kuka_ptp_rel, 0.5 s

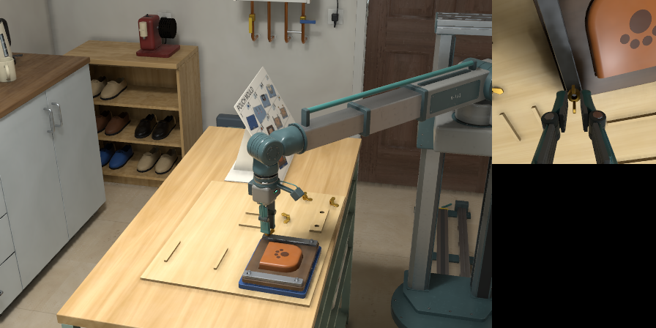R joints 42 89 194 188 0 -91 63, 672 -557 76, -2 2 -100, 97 -26 -3, 16. Torso joints 676. Base. Camera 2163 -218 996, -87 -23 -43, -25 97 -2

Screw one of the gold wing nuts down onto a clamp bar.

PTP_REL {A1 0.00, A2 0.45, A3 0.2, A4 0.2, A5 0.00, A6 -0.47, A7 0.01}
